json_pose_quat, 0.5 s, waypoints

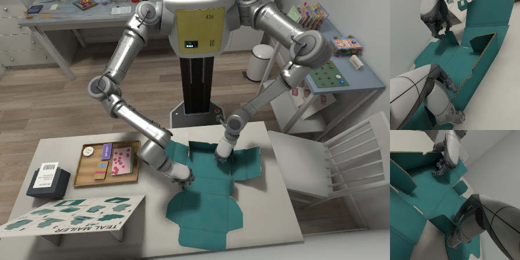R 742 -137 63, 26 -5 -96, 20 98 0, 6, tips 17 35 121, 19 66 122, 7 47 78, -11 43 70. L 603 62 20, -15 12 -98, -80 57 19, 35, tips 12 -8 133, 18 -72 133, 7 -47 79, -11 -43 70. Base. Camera 963 -89 873, -51 3 -86, 8 100 -1
{"right": {"position": [0.742, -0.137, 0.063], "rotation": [0.134, 0.101, 0.986, -0.011], "gripper": 0.006, "thumb": [0.017, 0.035, 0.121], "index": [0.019, 0.066, 0.122], "middle": [0.007, 0.047, 0.078], "ring": [-0.011, 0.043, 0.070]}, "left": {"position": [0.603, 0.062, 0.020], "rotation": [0.041, 0.457, -0.884, -0.088], "gripper": 0.035, "thumb": [0.012, -0.008, 0.133], "index": [0.018, -0.072, 0.133], "middle": [0.007, -0.047, 0.079], "ring": [-0.011, -0.043, 0.070]}, "base": [0.000, 0.000, 0.000]}

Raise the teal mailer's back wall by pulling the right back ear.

{"right": {"position": [0.744, -0.138, 0.046], "rotation": [0.134, 0.102, 0.986, -0.011], "gripper": 0.007, "thumb": [0.017, 0.035, 0.122], "index": [0.018, 0.066, 0.124], "middle": [0.007, 0.047, 0.080], "ring": [-0.011, 0.043, 0.071]}, "left": {"position": [0.601, 0.065, 0.006], "rotation": [0.048, 0.456, -0.883, -0.102], "gripper": 0.047, "thumb": [0.012, -0.010, 0.133], "index": [0.016, -0.098, 0.136], "ring": [-0.011, -0.044, 0.070]}}
